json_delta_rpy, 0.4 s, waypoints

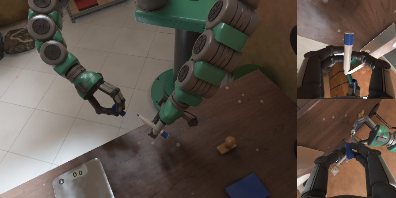R 794 -76 176, 27 82 -50, -49 56 67, 4, tips 0 -8 144, 12 15 146, -12 12 145. L 791 41 109, 27 -43 -86, 94 -8 34, 11, tips 0 17 129, 12 -11 129, -12 -11 129. Camera 1062 156 723, -51 -23 -83, -32 95 -7

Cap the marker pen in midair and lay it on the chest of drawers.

{"right": {"position": {"x": -5.6, "y": 0.6, "z": 2.4}, "rotation": {"roll": 13.2, "pitch": 1.6, "yaw": -4.9}, "grip": 0.00, "thumb": {"thumb_x": 0.0, "thumb_y": 24.0, "thumb_z": -14.0}, "index": {"index_x": 0.0, "index_y": -24.5, "index_z": -11.5}, "middle": {"middle_x": 0.0, "middle_y": -18.7, "middle_z": -8.9}}, "left": {"position": {"x": 10.9, "y": -20.8, "z": 11.3}, "rotation": {"roll": -7.4, "pitch": -4.8, "yaw": 8.5}, "grip": 0.00, "thumb": {"thumb_x": 0.0, "thumb_y": -16.5, "thumb_z": -10.4}, "index": {"index_x": 0.0, "index_y": 13.0, "index_z": -7.0}, "middle": {"middle_x": 0.0, "middle_y": 13.0, "middle_z": -7.0}}}
